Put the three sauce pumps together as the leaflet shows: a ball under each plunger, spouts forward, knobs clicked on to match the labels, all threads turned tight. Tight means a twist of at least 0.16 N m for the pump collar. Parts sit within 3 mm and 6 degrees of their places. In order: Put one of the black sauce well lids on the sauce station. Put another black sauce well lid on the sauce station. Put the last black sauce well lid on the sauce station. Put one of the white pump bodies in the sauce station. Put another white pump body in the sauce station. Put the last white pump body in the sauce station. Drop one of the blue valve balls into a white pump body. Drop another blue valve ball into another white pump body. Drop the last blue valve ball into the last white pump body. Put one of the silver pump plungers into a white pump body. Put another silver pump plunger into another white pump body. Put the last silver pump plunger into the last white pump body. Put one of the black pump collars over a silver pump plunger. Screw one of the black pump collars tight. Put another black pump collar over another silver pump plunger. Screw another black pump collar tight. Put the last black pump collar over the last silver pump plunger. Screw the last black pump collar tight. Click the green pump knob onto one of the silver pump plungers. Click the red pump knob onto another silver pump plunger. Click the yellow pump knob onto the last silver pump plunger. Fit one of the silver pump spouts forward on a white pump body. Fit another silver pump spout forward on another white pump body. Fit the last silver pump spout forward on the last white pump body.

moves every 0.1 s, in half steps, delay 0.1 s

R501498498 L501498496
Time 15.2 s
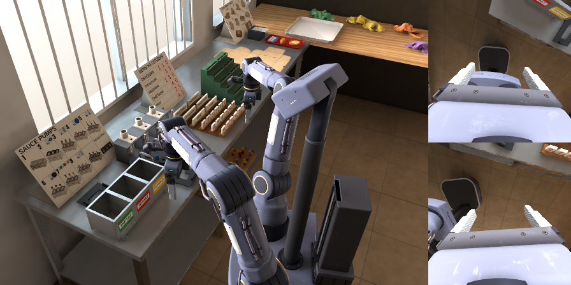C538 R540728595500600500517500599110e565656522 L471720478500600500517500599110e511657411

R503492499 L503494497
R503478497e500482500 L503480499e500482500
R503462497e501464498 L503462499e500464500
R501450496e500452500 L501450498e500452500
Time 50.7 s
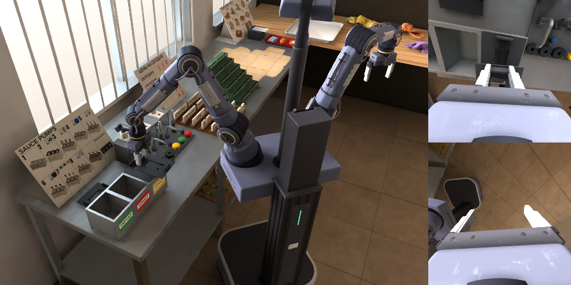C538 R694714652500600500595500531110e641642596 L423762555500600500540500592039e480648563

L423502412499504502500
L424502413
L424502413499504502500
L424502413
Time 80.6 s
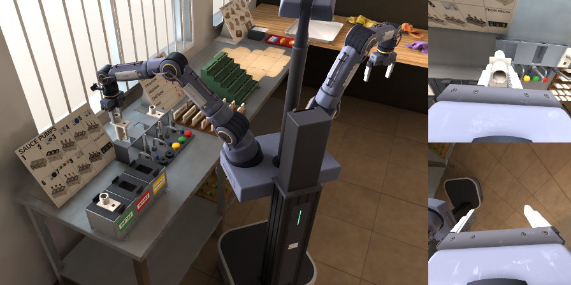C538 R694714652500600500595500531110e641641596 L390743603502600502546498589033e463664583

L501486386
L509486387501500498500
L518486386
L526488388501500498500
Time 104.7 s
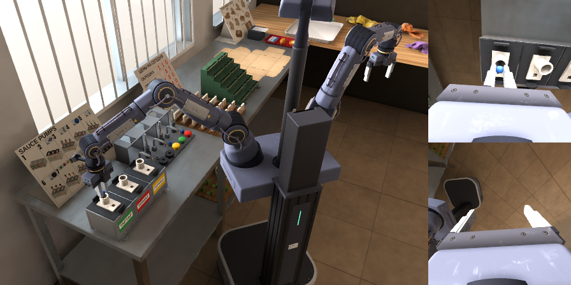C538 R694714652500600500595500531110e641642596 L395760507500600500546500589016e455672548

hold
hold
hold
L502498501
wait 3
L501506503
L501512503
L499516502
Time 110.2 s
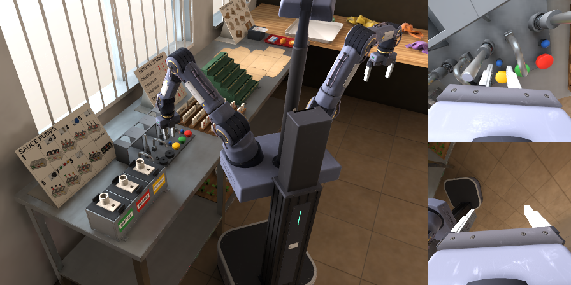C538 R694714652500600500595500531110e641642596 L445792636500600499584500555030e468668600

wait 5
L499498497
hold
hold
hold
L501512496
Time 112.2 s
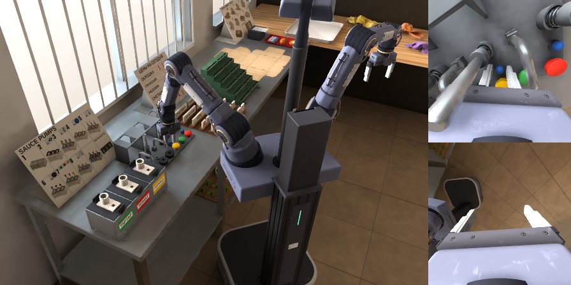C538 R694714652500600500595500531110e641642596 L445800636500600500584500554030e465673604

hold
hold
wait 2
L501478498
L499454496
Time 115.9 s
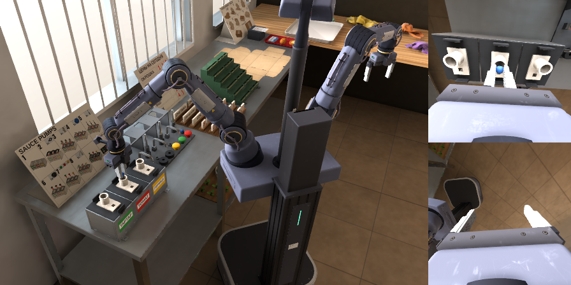C538 R694714652500600500595500531110e641642596 L408761534500600500546500589016e468657557

L499522502500498500514
L502518501
L503506499
hold
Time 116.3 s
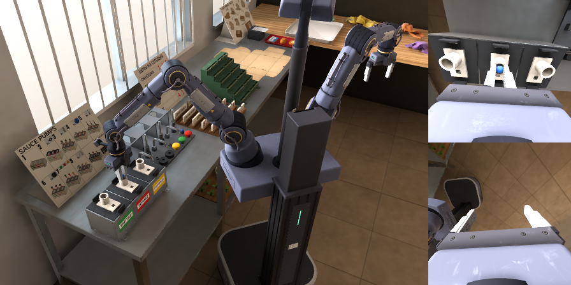C538 R694714652500600500595500531110e641642596 L408764534500600500546500589016e466658557

hold
hold
hold
hold
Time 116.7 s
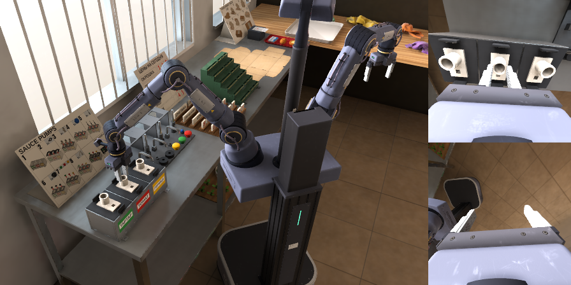C538 R694714652500600500595500531110e641642596 L408764534500600500546500589030e466658557

hold
hold
hold
hold
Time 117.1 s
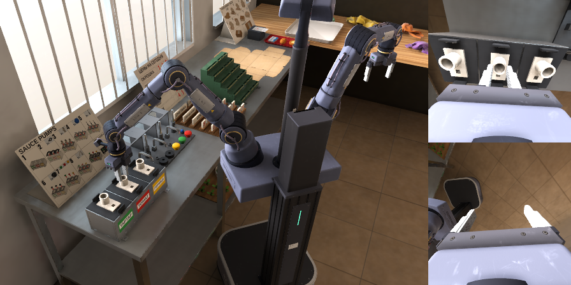C538 R694714652500600500595500531110e641642596 L408764534500600500546500589030e466658557

hold
L504478508500502500500
L509458522500504500500
L522456554500508500500
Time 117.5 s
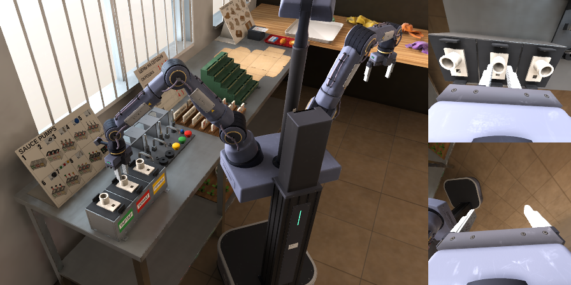C538 R694714652500600500595500531110e641642596 L409761535500600500546500589030e467658557

L533470583500512500500
L539490602500512500500
L541506607500512500500
L541516607500512500500
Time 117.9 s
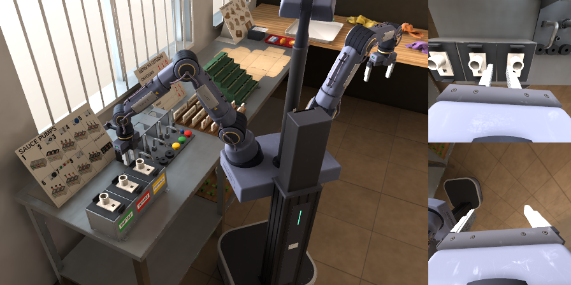C538 R694714652500600500595500531110e641642596 L415757552500600500553500585030e476651559

L541516609500512500500
L542516610500512500500
L542516610501512498500
L542516610501512498500
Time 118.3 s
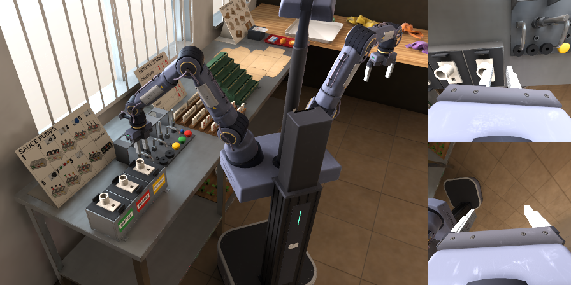C538 R694714652500600500595500531110e641642596 L424760574500600500560501580030e480648562

L541516607500512500500
L541516607502512501500
L542516610502512501500
L542516610500512500500
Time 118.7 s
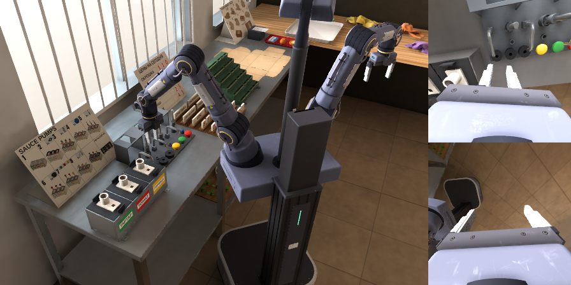C538 R694714652500600500595500531110e641642596 L433764597500600500567500575030e479649566

L542516605500512500500
L540516605501512498500
L541516609503510499500
L541516607502510501500
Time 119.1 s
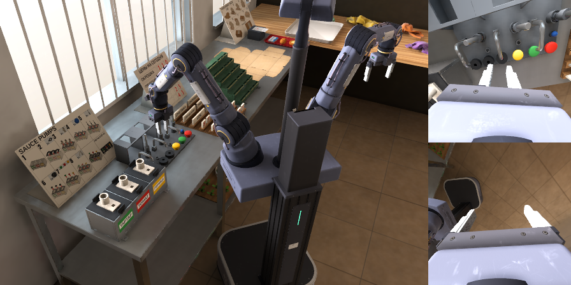C538 R694714652500600500595500531110e641642596 L441767619500600499573500569030e476652576

L542516610502512501500
L543516608500514500500
L541520603500512500500
L539534600500514500500
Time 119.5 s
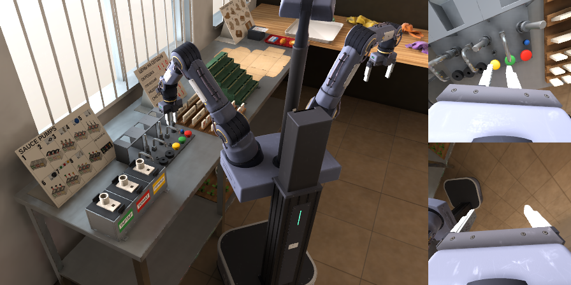C538 R694714652500600500595500531110e641642596 L451771645500600499579500562030e474658594

L536548593502514501500
L531570576502512501500
L523584557
L512580532501504498500
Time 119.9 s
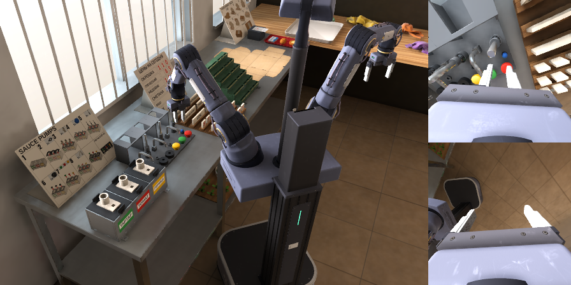C538 R694714652500600500595500531110e641642596 L457782660500600499583501555030e474666606

L502564511
L500536500502502501500
hold
hold
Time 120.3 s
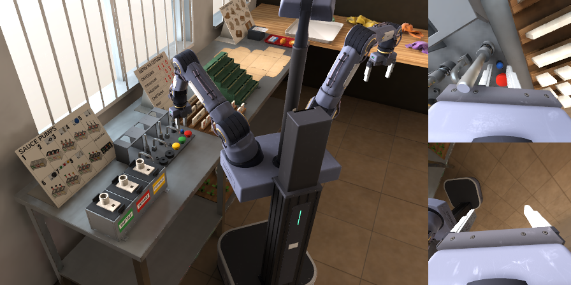C538 R694714652500600500595500531110e641642596 L458794663500600499584500554030e472675614

L499498497
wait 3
L499498496
hold
hold
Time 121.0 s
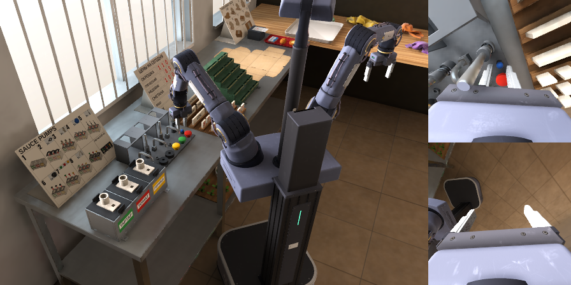C538 R694714652500600500595500531110e641642596 L458794663500600500584500554030e472675614

hold
L501512498
L501526496
L501534496
L501530498
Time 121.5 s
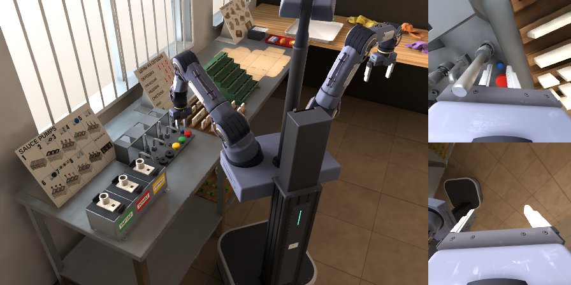C538 R694714652500600500595500531110e641642596 L458796662500600500584500554030e472676615

L501520498
hold
hold
L501498498500500500479
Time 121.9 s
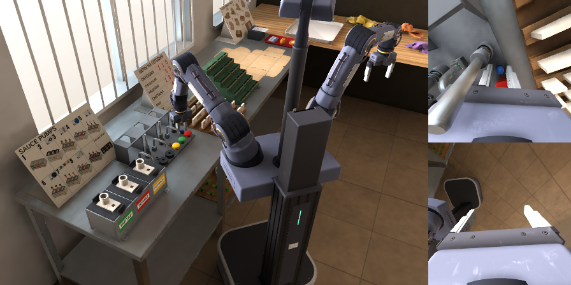C538 R694714652500600500595500531110e641642596 L458801662500600500584500554030e471679617

L501498498
hold
hold
hold
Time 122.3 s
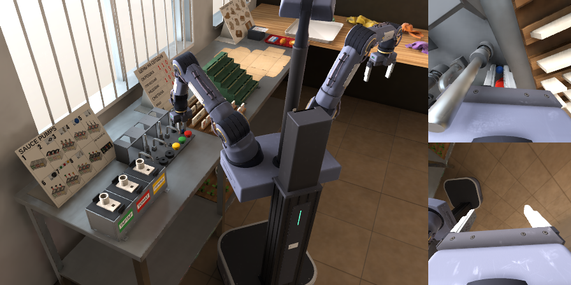C538 R694714652500600500595500531110e641642596 L458800662500600500584500554016e472679617

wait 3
L499480497
L499456496
L498430489500498500500
L493416478500494500500
